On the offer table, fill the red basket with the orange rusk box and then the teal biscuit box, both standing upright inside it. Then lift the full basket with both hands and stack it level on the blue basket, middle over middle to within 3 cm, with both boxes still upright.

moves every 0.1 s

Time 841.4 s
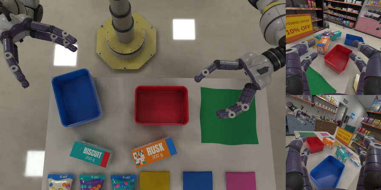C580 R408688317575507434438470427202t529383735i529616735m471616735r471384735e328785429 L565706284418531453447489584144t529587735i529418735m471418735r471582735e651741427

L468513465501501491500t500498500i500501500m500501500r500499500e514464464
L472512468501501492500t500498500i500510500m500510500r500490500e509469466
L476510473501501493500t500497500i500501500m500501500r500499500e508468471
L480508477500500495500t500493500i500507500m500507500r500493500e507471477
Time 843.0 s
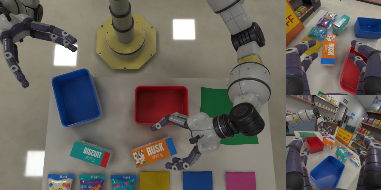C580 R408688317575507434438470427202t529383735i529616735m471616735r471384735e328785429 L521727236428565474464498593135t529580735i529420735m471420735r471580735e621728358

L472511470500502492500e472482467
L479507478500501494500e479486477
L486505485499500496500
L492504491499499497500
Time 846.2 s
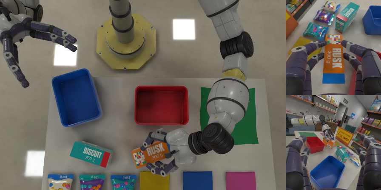C580 R408688317575507434438470427202t529383735i529616735m471616735r471384735e328785428 L508746224433571476466500594057t529542734i529459734m471451735r471552735e607728347

Lm500507500r500485499
Lm500509499r500484498
Lm500511498r500484497
Lm500513498r500483497
L500498499m500514498r500482497
L500495499m500515497r500481496
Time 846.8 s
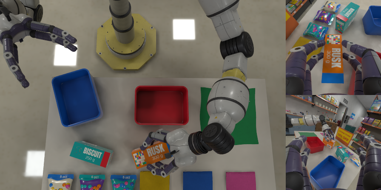C580 R408688317575507434438470427202t529383735i529616735m471616735r471384735e328785428 L509746224434571476466500594061t529543735i529457734m471449736r471549736e607727347

L500487501m500517497r500480496
L500478503m500519496r500480495
L501469505500501500500m500520495r500479495e500490495
L501465507m500521495r500478495e499487493
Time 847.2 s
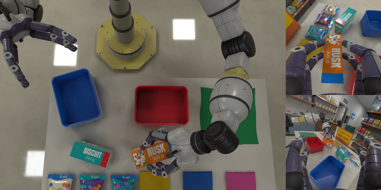C580 R408688317575507434438470427202t529383735i529616735m471616735r471384735e328785428 L509736226433570476467500594061t529543735i529457734m471449736r471548736e607725346

L502460510500503500500m500523494r500477494e501484493
L503457514500504500500m500524494r500476494
L505462520501505500500m500525494r500475494
L506470525501506500500m500526493r500475493
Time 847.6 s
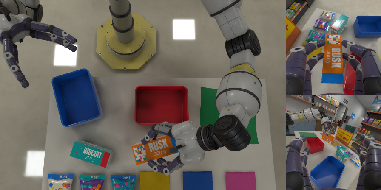C580 R408688317575507434438470427202t529383735i529616735m471616735r471384735e328785429 L510720233432571479471501596061t529543735i529457734m471450736r471548736e609718344

L508480532500508500500m500527493r500474493
L508487539500509500500m500528492r500473492
L509494544501510500500m500529492r500472492
L510498546502512501500m500530492r500471492e516506515
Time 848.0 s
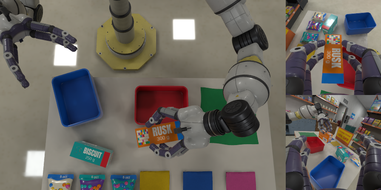C580 R408688317575507434438470427202t529383735i529616735m471616735r471384735e328785429 L513715250431571487483502599061t529543735i529457734m471451735r471548735e617717349

L511500545502512501500m500531492r500470492e515507515
L510501542502511500500m500532491r500469491
L508502536502509500500m500533491r500468491
L506502528502508500500m500534490r500467490
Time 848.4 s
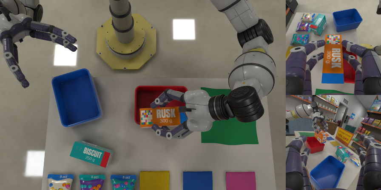C580 R408688317575507434439470427202t529383735i529616735m471616735r471384735e328785428 L517716268429571495495502600061t529543735i529457734m471451735r471548735e625720357

L504502518503506500500m500535490r500466490
L502502511503504500500m500536490
L501501505m500537489r500465489
Lm500538489r500464489
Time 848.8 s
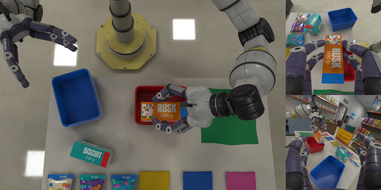C580 R408688317575507434438470427202t529383735i529616735m471616735r471384735e328785429 L518717272429571500500500600061t529543735i529457734m471451735r471548735e627721359

L501500500500501500500m500539488r500463488
Lm500540488r500462488
Lm500541487
Lm500542487r500461487
Lm500543486r500460487
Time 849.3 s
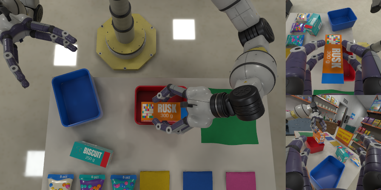C580 R408688317575507434438470427202t529383735i529616735m471616735r471384735e328785428 L518717272429570500500500600061t529543735i529457734m471451735r471548735e627721359

L500503500m500544486r500459487
L500508500m500545486
L500516500m500546485r500458486
L500522500m500547485r500457486
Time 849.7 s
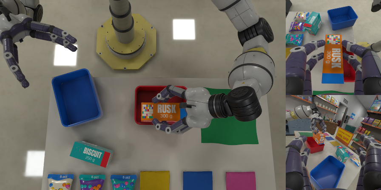C580 R408688317575507434438470427202t529383735i529616735m471616735r471384735e328785429 L518722272429571500500500600061t529543735i529457734m471451735r471548735e627722360

L500528500m500548484r500456485
L500531500
L501533501m500549483r500455484
L501530500m500550483r500454484
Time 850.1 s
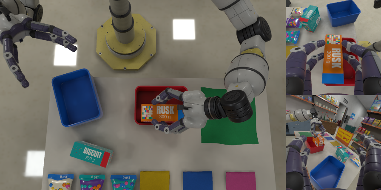C580 R408688317575507434438470427202t529383735i529616735m471616735r471384735e327785428 L518736272429570500501500600061t529543735i529457734m471452735r471548735e628727364

L501526500r500453484
L500521501m500551482r500453483
L500515501r500452483
L500511500t500508500i500492500m500543484r500459485
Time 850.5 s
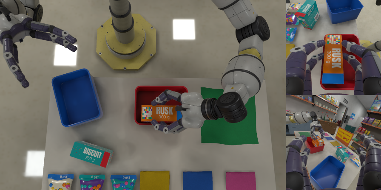C580 R408688317575507434438470427202t529383735i529616735m471616735r471384735e327785428 L518744272429570500501500600062t529544735i529456734m471453735r471548735e629731368

L500506500t500516500i500484500m500534487r500468488
L500502500i500485500m500531488r500471488
L501500500m500528489r500472490
Lm500526491r500474491
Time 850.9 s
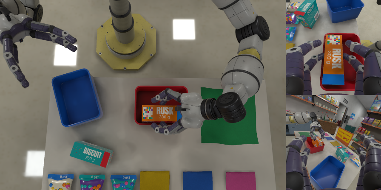C580 R408688317575507434438470427202t529383735i529616735m471616735r471384735e328785429 L518746272429570500500500600092t529559735i529441734m471454732r471549733e629731368

Lt500501500m500523492r500475493
Lm500521494r500477494
Lm500519495r500479495
Lm500517496r500481495
Lm500514497r500483496
Lm500512498r500485497
Lm500510498r500487498
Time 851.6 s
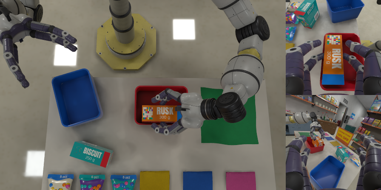C580 R408688317575507434438470427202t529383735i529616735m471616735r471384735e328785429 L518746272429570500500500600093t529559735i529441734m471452732r471549732e629731368

Lm500508499r500489498
Lm500506499r500491499
Lm500504500r500493500
Lm500503500r500495500
Lm500501500r500497500
Lm500500501r500499500
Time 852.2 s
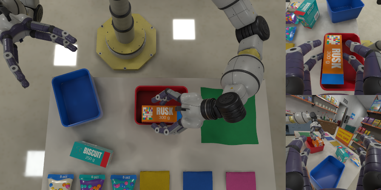C580 R408688317575507434438470427202t529383735i529616735m471616735r471384735e328785429 L518746272429570500500500600093t529559735i529441734m471449734r471549733e629731368

Lm500498500r500501500
Lm500497500r500503500
Lm500496500r500505501
Lm500494500r500506501
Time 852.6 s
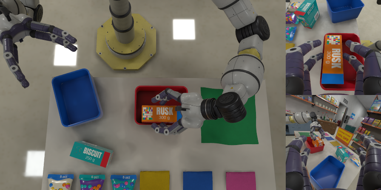C580 R408688317575507434438470427202t529383735i529616735m471616735r471384735e328785429 L518745272429570500500500600093t529559735i529441734m471446734r471552734e629731368

Lm500494501r500507501
hold
hold
Lm500499500r500502500
hold
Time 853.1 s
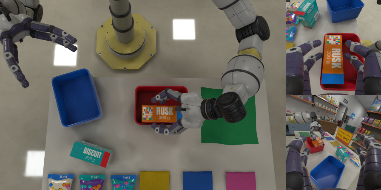C580 R408688317575507434438470427202t529383735i529616735m471616735r471384735e328785429 L518745272429571500500500600093t529559735i529441734m471441735r471559735e629731368

Lt500506500i500494500m500494500r500506500
L499496499t500518500i500482500m500483500r500518500
L497492498t500528500i500471500m500472500r500529500
L493486497500499499500t500533500i500465500m500465500r500535500
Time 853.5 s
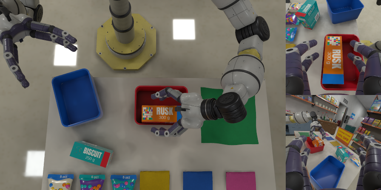C580 R408688317575507434438470427202t529383735i529616735m471616735r471384735e328785428 L517743271429570500500500600139t529583735i529418735m471419735r471582735e628731367

L489482495500498499500t500536499i500470500m500463499r500536499e491497488
L483481491501495498500t500527500i500476501m500471499r500529499
L477482487501492498500i500482499m500483499
L469486484501488497500t500505500
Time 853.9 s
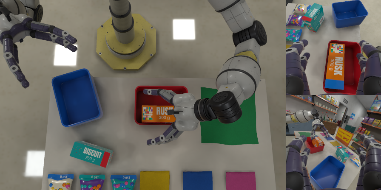C580 R408688317575507434438470427202t529383735i529616735m471616735r471384735e328785428 L509735267431573495491498600202t529616735i529386735m471384734r471617734e623729361

L465491482500485497500t500502499i500495499
L461495480500483497500t500501500i500498500
L461498480500482497500
L459499480499481497500e472503482
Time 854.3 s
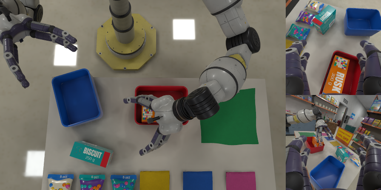C580 R408688317575507434438470427202t529383735i529616735m471616735r471384735e328785428 L493734257439577480466497594202t529617735i529383734m471383734r471617734e614727352

L459499479498481498500
L458499479498481499500
L460500479498481499500
L460499479497482499500
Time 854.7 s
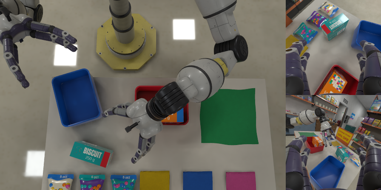C580 R408688317575507434438470427202t529383735i529616735m471616735r471384735e328785429 L476734247449578464441499581202t529617735i529383734m471383734r471617734e600727343

L459499479497482500500e459504482
L459500479497481500500e456506484
L459501480496481501500
L458499479495481501500
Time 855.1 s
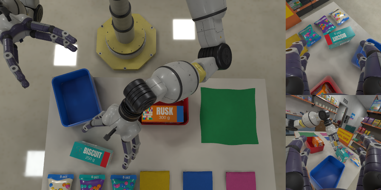C580 R408688317575507434438470427202t529383735i529616735m471616735r471384735e328785428 L460733237461577450421500561202t529617735i529383734m471383734r471617734e581728335

L459500479495482501500
L460500480495483502500
L463500481495483502500
L467500484495485502500e462495493
